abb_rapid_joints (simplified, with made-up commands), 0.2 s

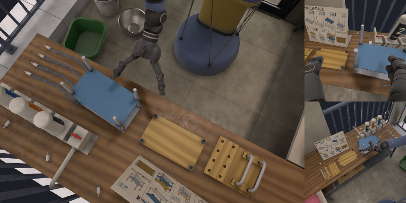R joints 115 39 -107 116 -61 -29 -111, 882 -118 261, 74 11 -66, 10 -99 -6, 152, tips 0 -101 171, 15 101 172, -15 101 172. Torso joints 532. Base. Camera 1143 88 1112, -25 -14 -96, -48 88 0
MoveAbsJ [114.8,39.0,-107.1,116.3,-61.2,-28.6,-110.9], v10, fine, tool0;
g_MoveTo 152.3;
Set_thumb [0.0,-101.5,171.2];
Set_index [15.2,101.2,171.5];
Set_middle [-15.2,101.0,171.6];
Set_torso [531.9];
Set_base [0.0,0.0,0.0];

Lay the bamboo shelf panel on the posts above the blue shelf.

MoveAbsJ [115.3,38.2,-106.7,114.4,-62.9,-24.7,-110.4], v40, fine, tool0;
Set_thumb [0.0,-109.4,166.0];
Set_index [15.2,106.8,167.7];
Set_middle [-15.2,107.0,167.7];
